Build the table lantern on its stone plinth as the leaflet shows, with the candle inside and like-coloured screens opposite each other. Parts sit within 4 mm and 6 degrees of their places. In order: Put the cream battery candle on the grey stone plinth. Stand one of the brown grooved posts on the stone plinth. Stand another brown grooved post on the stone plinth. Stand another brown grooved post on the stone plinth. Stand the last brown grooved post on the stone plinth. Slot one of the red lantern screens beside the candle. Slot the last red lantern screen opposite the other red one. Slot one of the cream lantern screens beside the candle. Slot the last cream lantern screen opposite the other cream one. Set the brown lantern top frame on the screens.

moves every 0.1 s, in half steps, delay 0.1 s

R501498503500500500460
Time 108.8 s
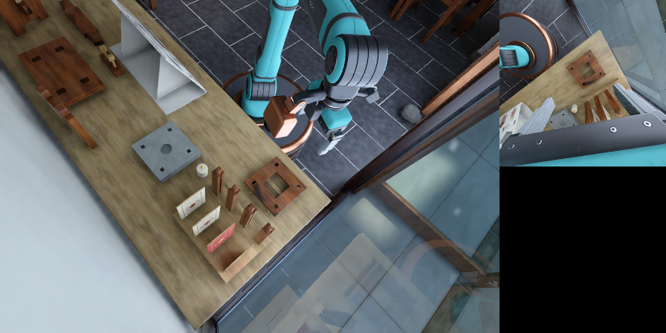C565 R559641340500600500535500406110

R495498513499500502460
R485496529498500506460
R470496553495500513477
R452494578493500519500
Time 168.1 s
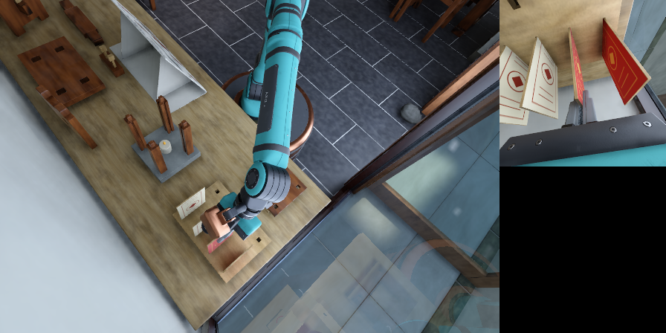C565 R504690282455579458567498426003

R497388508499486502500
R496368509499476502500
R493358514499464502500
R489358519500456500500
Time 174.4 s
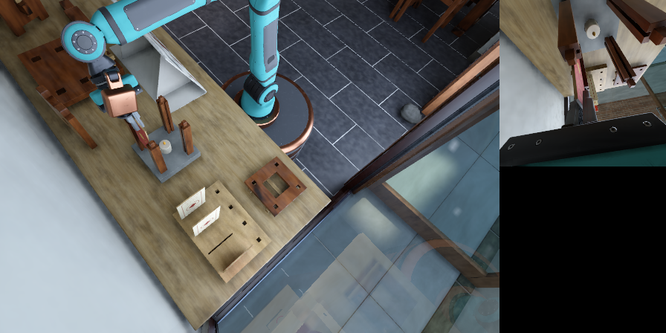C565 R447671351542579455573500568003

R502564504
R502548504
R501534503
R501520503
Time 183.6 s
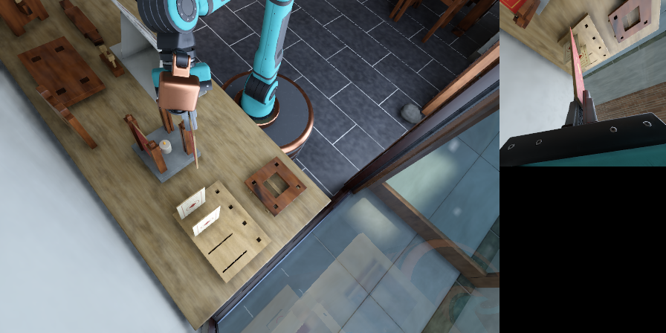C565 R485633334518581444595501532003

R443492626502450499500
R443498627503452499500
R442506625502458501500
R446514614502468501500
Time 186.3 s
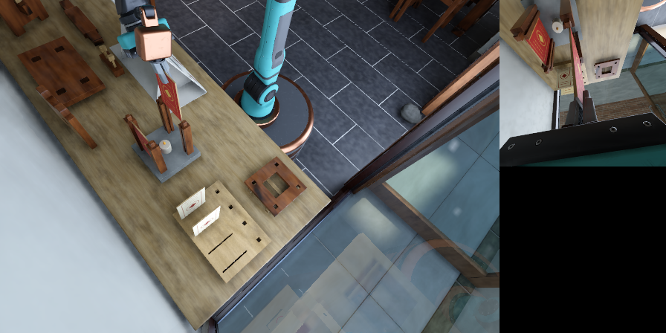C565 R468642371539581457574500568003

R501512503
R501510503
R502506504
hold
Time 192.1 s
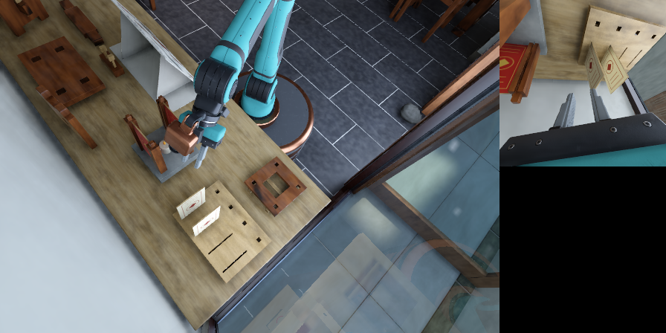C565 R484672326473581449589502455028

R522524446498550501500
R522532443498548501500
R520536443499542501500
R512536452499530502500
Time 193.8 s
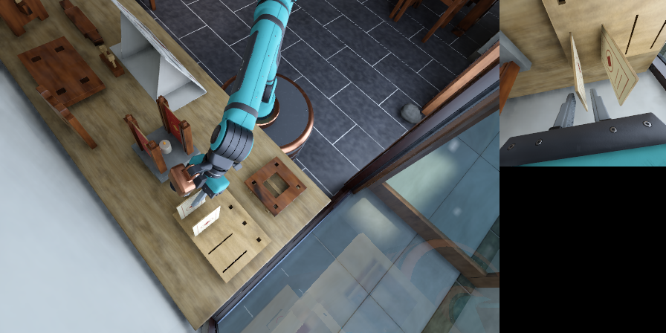C565 R483690307456581462567502426028

hold
hold
R499498502499500502472
R501498503
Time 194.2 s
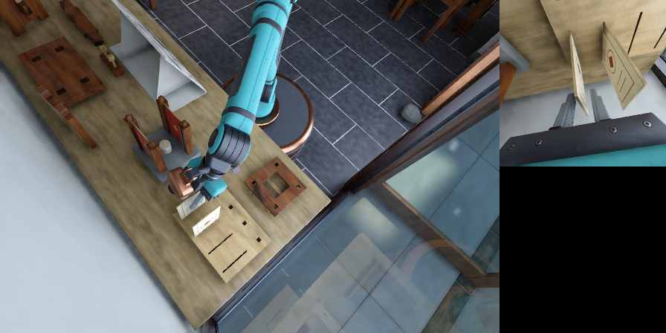C565 R482692307456581462567502426028

hold
hold
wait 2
R502482501
R502464501
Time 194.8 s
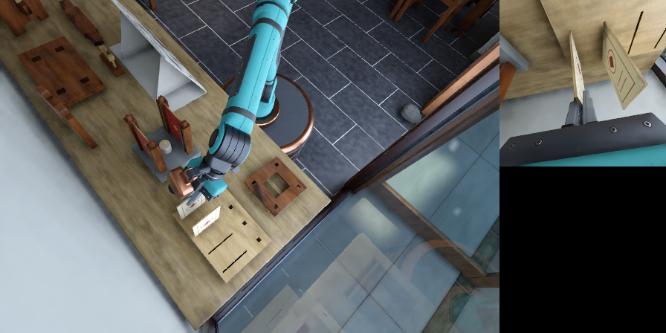C565 R482692307455581462567502426003

R501442503
R498424506
R491404518
R483390534
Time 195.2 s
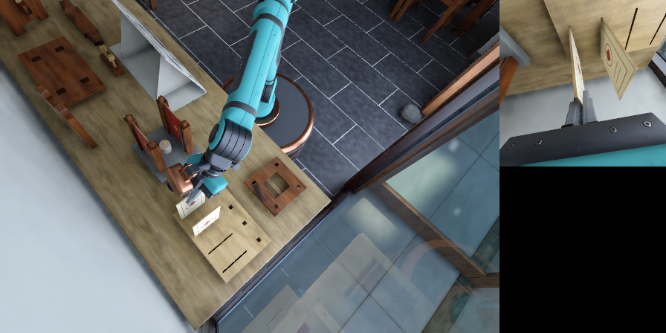C565 R482685307455581462567502426003

R474380550498500499500
R466376564
R462380573498498499500
R456382579
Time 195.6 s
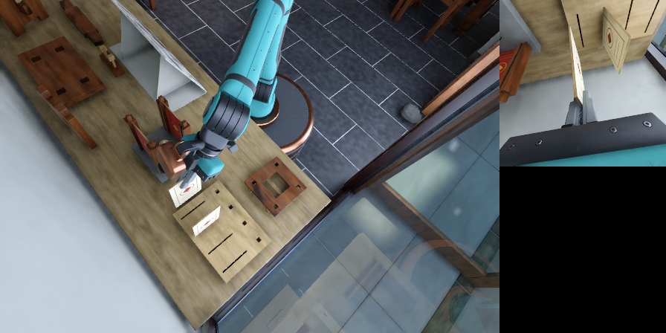C565 R478668313456581461567501426003

R454388585
R449394591
R447402597500500500500
R445408600
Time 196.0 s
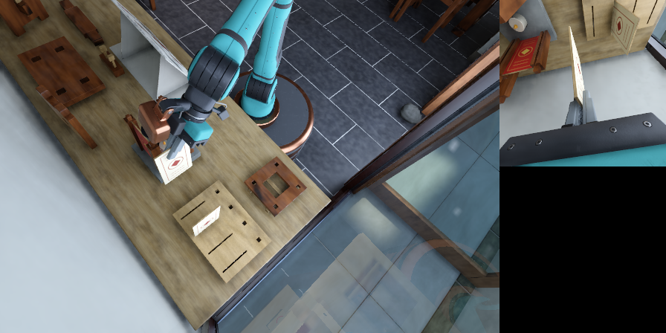C565 R471651325456581461568501427003

R440416607
R438424610500500500500
R435436615
R432448618
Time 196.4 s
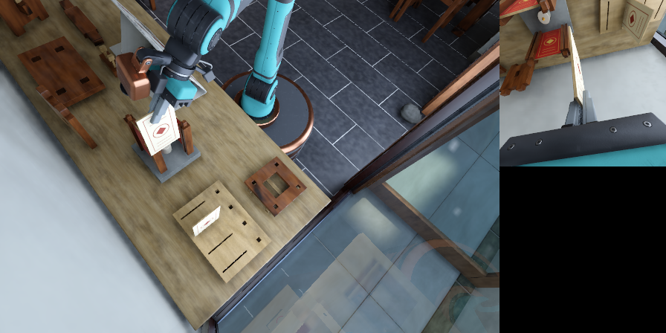C565 R462637341457581460568500427003

R430466622500500500500
R433484621
R439506608
R451522590499500502500
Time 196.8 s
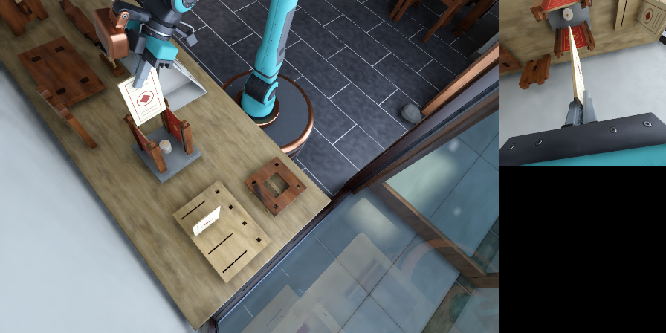C565 R451631359457581460568500427003

R468530561
R484532535
R495522514
hold
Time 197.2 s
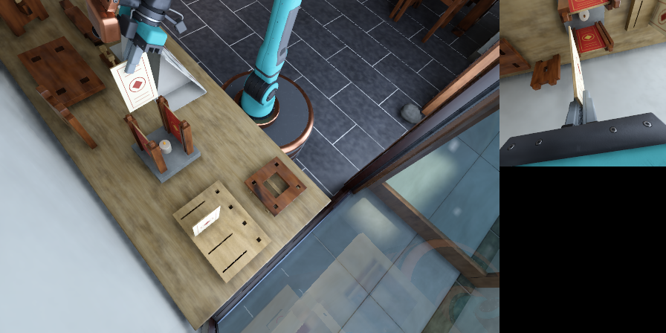C565 R444635371457581459569500427003

hold
hold
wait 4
R502500501
R502504501502502501500
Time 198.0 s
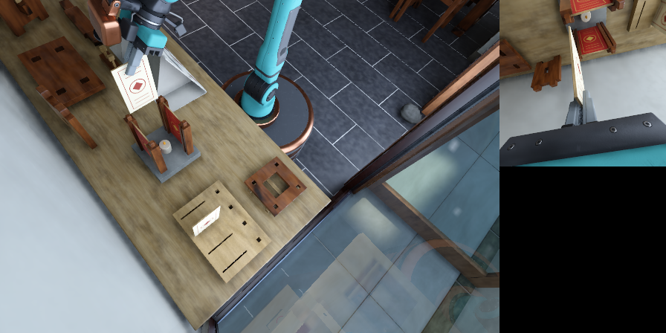C565 R444637371457581460568500427003

R502508501
R502510501
R502512501
R502512501
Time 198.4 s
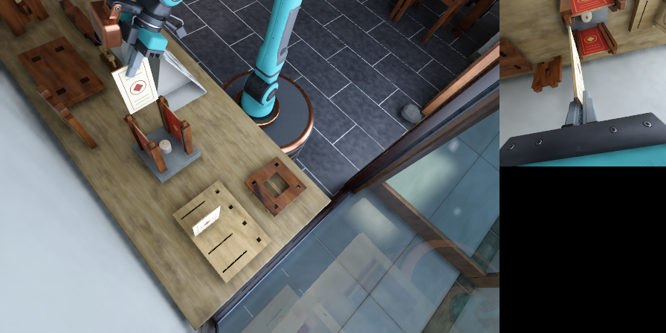C565 R444639371456581461568501427003

R502512501
R502510501
R502510501
R503512502
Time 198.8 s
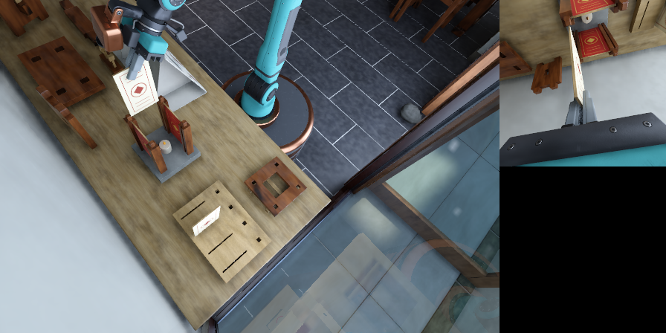C565 R444641371456581461568501426003

R502512504
R502512504
R501510503
R502508501
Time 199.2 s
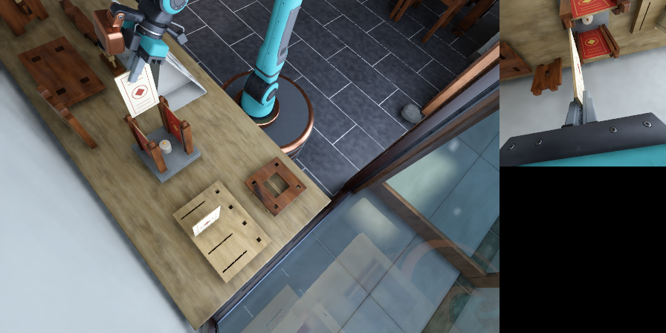C565 R444643371456581461568501426003

hold
hold
hold
hold
R501512503
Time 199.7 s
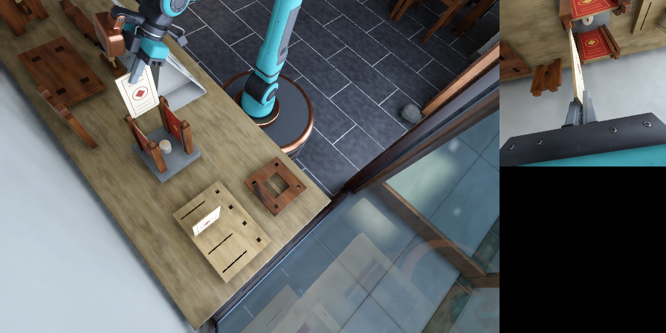C565 R444644371456581461568501426003

R501528503
R501554503
R501572503
R502588504
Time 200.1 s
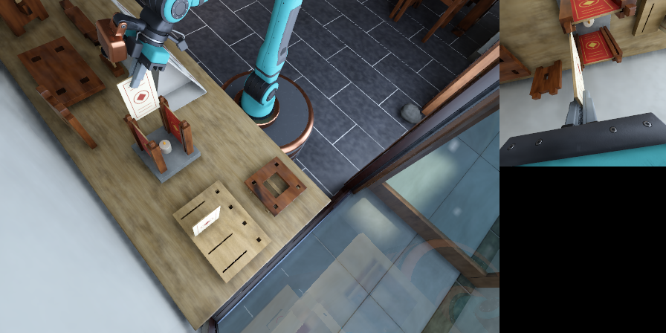C565 R444650371456581461568501426003

R502596504498500499500
R503600502
R502602501
R502596501
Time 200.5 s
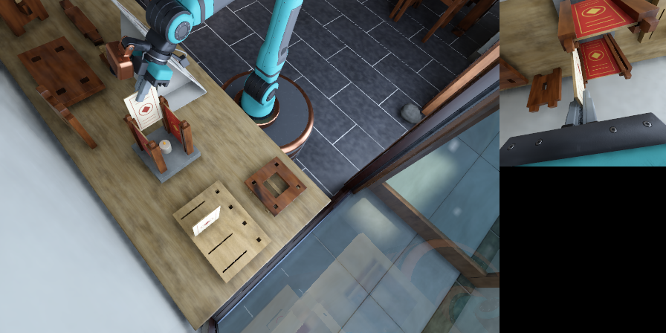C565 R444665371457581460568500426003

R501590503
R502576504
R502564504
R501548503
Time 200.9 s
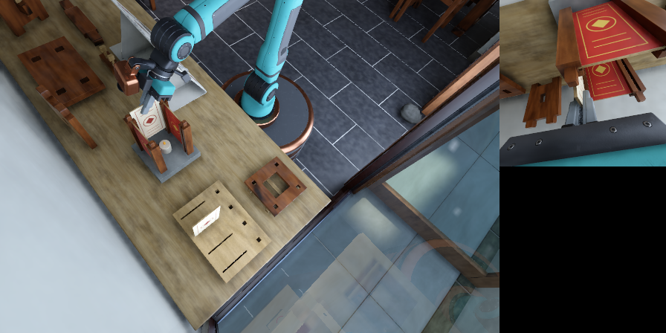C565 R444679371457581460568500426003

R501536503
R502522501
hold
hold
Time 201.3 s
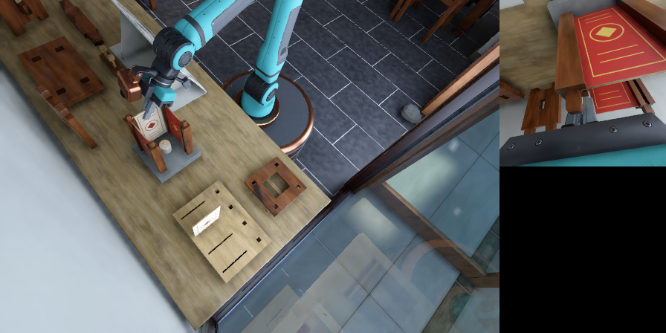C565 R443685371457581460568500426003

hold
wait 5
R502498501500500500525
hold
hold
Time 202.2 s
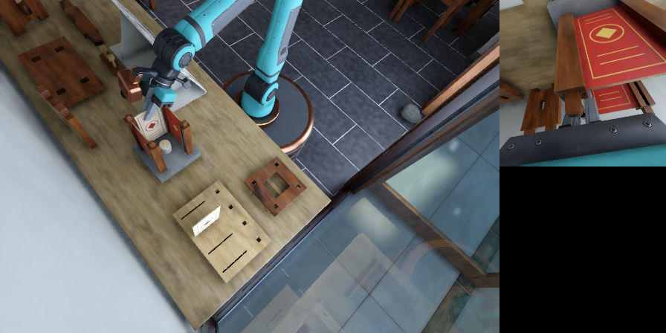C565 R444686371457581460568500426020

hold
hold
hold
R504480505
R506462506
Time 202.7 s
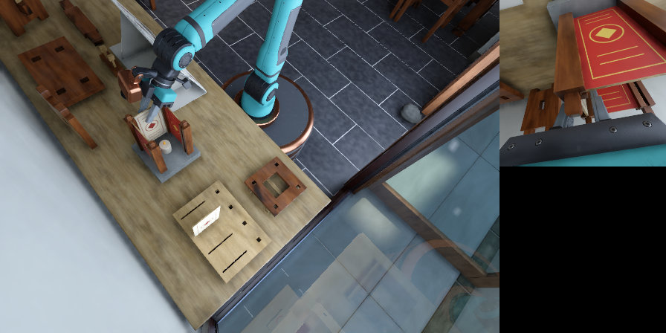C565 R444686371457581460568500426028

R511440509
R513430509
R523436494
R537450474
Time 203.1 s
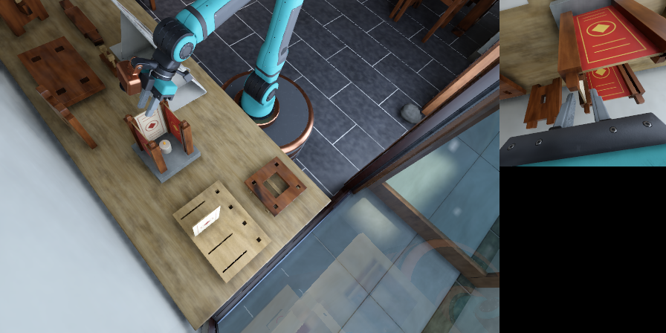C565 R445677372457581460568500426028

R555468446
R573478419
R584488402
R590496394500500500500
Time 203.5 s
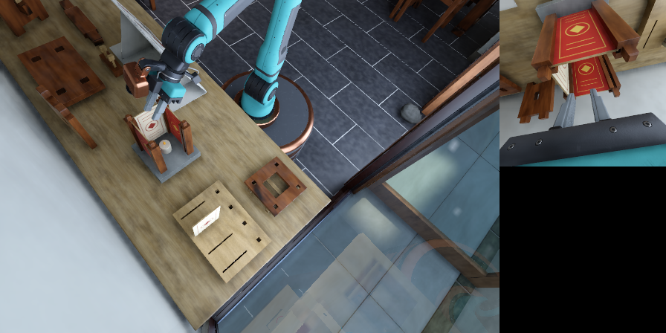C565 R453672363457581461568500426028

R590500389
R590502389500500500500
R590506389
R590506389500500500500
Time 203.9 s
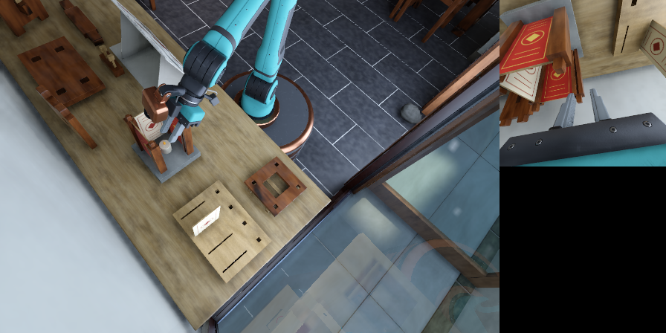C565 R467672346456581461567501426028

R590510389
R588510388500500500500
R588512388
R586514387500500500500
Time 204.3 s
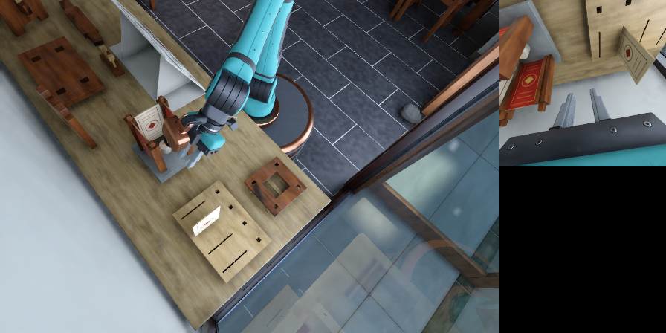C565 R481674328456581462567502426028

R584516386
R581520388
R570522396499500502500
R558524411
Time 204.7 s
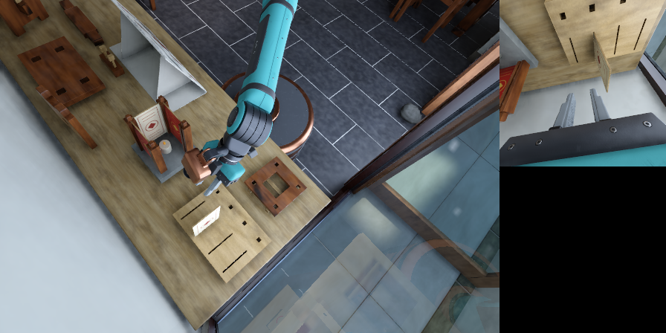C565 R494677310456581462567502426028

R538524434
R518522457
R507516478
hold
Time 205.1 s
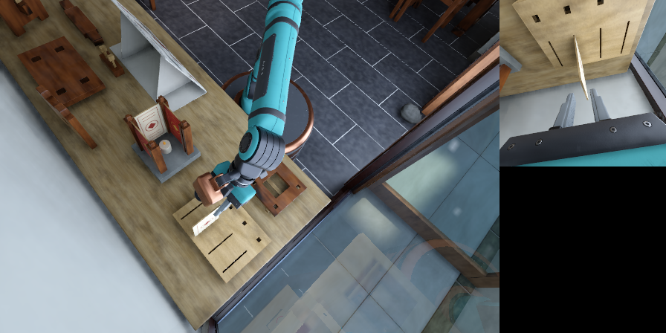C565 R499681299455581462567503426028

hold
hold
hold
R493510496
R483526489
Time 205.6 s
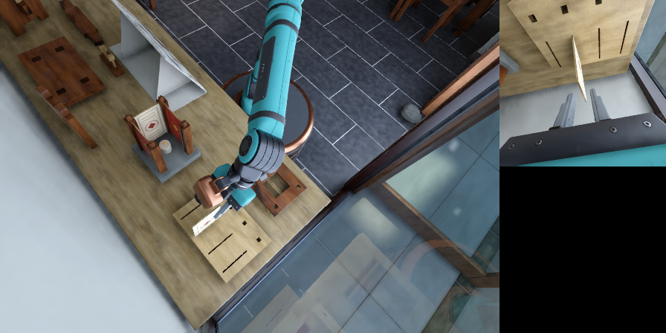C565 R499682298455581462567502426028

R474540481
R472548477
R476542482
R483532486498498499500
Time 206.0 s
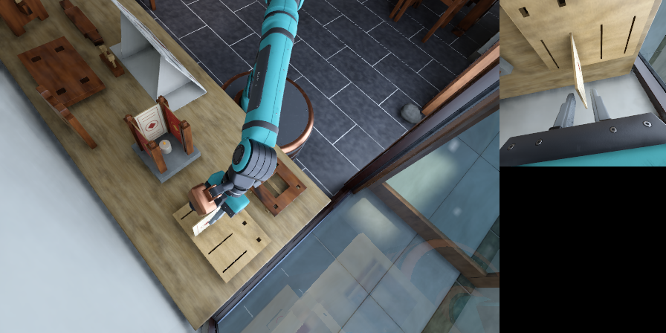C565 R496689295455581462567502426028

R488518492
hold
R497500501500500500500
R501498503500500500472
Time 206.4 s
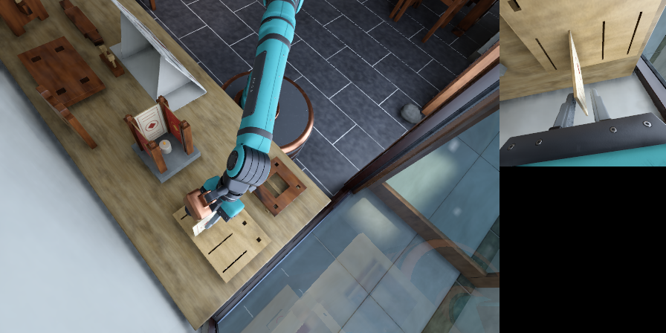C565 R494692293456581461568502426028

hold
hold
hold
hold
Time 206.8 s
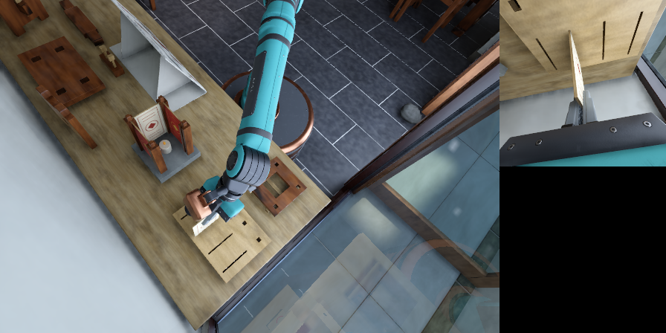C565 R493692293456581462567502426003

hold
R502480501
R502464501
R501444503
R500432507
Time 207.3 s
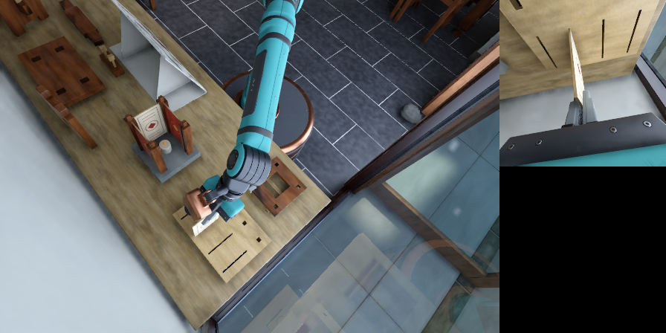C565 R493689293456581462567502426003

R491424525
R477416545
R466410569
R458404582
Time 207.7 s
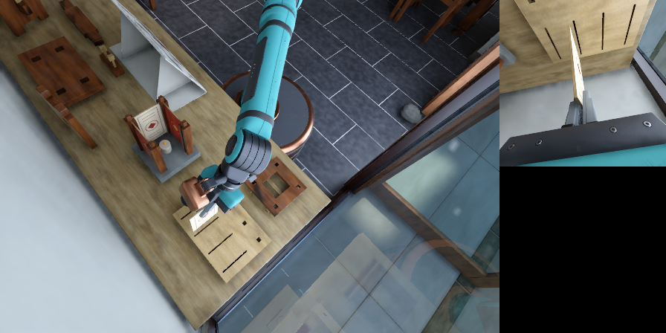C565 R491678297456581461568502426003

R453402593
R450404597
R448408600498500499500
R449410603
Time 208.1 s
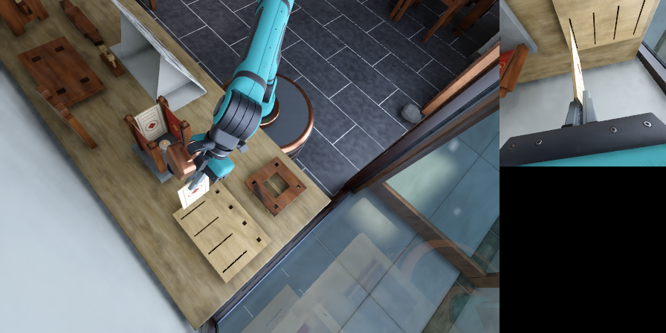C565 R485665309456581461568501426003

R447410604
R447412604500498500500
R447414604
R446418606
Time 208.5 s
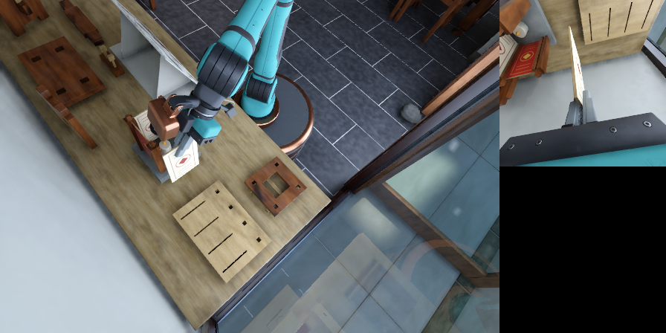C565 R475650327457581460568500427003

R445422605500500500500
R447428602
R453446589
R464464574
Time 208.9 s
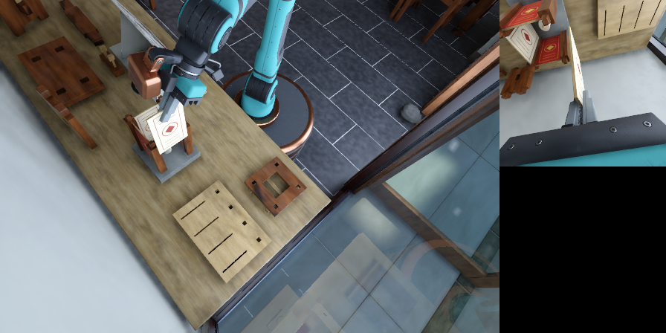C565 R467638343458581460569500427003

R476490549
R488508528
R497512512
hold
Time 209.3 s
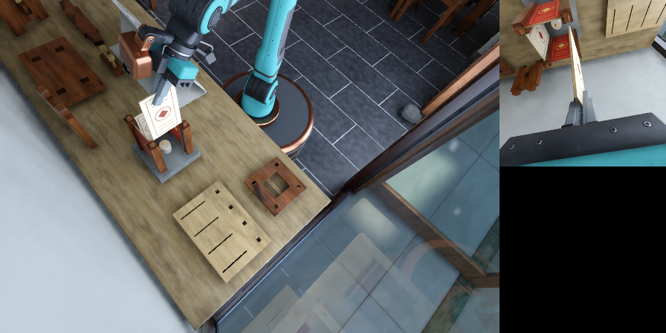C565 R463637350457581460569500427003

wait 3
R501498503
R501502503
R501504503500502500500
R501508503
